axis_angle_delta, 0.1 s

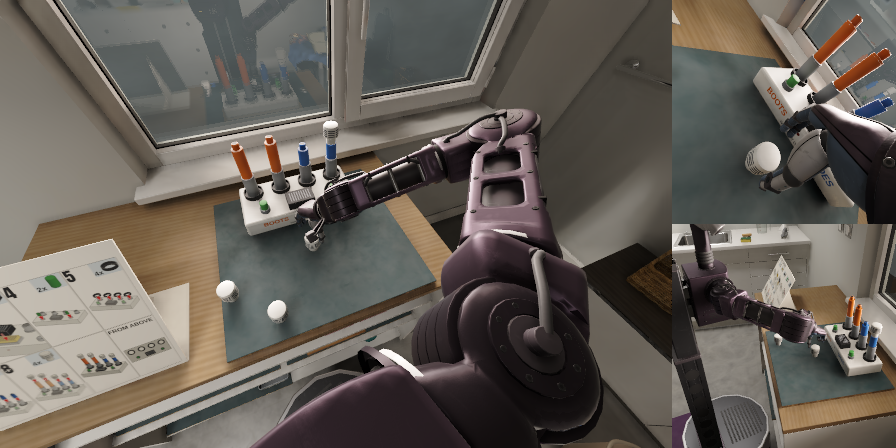R 462 -226 91, 0 0 -100, 99 13 0, 64, tips 12 1 105, 20 77 106, 5 77 105, -9 34 55, -18 32 50. Base. Head -37 51. Camera 132 -57 593, 49 -37 -79, -60 -80 0

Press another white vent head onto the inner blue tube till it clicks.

position: 0.0 0.0 -2.1; gripper: 5.6; thumb: 0.0 0.3 0.0; index: 0.0 -0.3 0.0; middle: 0.0 -0.5 0.0; ring: 0.0 0.0 0.0; little: 0.0 0.0 0.0
base: 0.0 0.0 0.0
